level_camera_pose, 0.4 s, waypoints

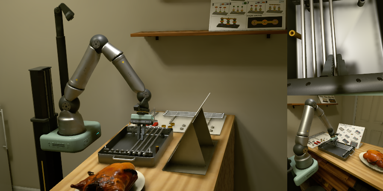R -41 632 1751, -12 91 -41, -96 0 28, 9. Base. Camera 690, -1 23 97, 100 4 0
R490658688488591459404500528009 B500500500

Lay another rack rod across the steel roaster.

R490658688489590459404501528024
